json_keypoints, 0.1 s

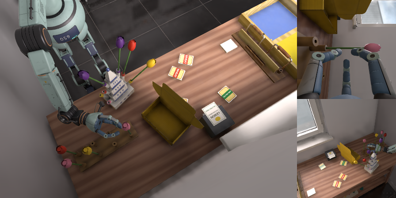R 732 2 133, 73 68 0, 34 -37 87, 28, tips 0 -22 146, 19 11 147, -18 10 146. Base. Camera 984 46 1007, -32 16 -93, 52 86 -3
{"arm": {"points": [643.9, -79.1, 133.1, 723.8, 11.2, 112.5, 740.0, -6.2, 153.6], "thumb": [0.0, -22.4, 146.3], "index": [19.2, 11.0, 146.6], "middle": [-18.1, 10.3, 146.3]}, "base": [0.0, 0.0, 0.000]}

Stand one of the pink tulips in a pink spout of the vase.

{"arm": {"points": [645.4, -76.9, 134.1, 725.8, 12.8, 113.5, 741.8, -4.5, 154.1], "thumb": [0.0, -22.5, 146.3], "index": [18.9, 10.9, 146.5], "middle": [-18.1, 10.5, 146.0]}}
